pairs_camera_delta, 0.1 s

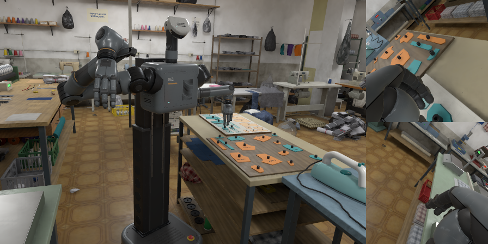R -238 -74 885, -4 96 28, 13 28 -95, 96, tips 17 -13 122, 29 106 123, 6 107 125, -18 107 121. L 303 8 1906, -4 96 27, -1 -27 96, 30, tips 16 -23 124, 25 -68 125, 6 -69 125, -13 -40 64. Base. Camera 583, 4 -96 -28

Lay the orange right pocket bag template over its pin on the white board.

R: position x=+0 y=+1 z=-1 | L: position x=+7 y=-5 z=-33 rotation rx=-0.1 ry=+2.4 rz=+0.7 grip=-2 thumb thumb_x=+0 thumb_y=-2 thumb_z=+0 index index_x=+0 index_y=+0 index_z=+0 middle middle_x=+0 middle_y=+1 middle_z=+0 ring ring_x=+0 ring_y=+0 ring_z=+2 | base forward=+0 left=+0 turn_left=+0.0
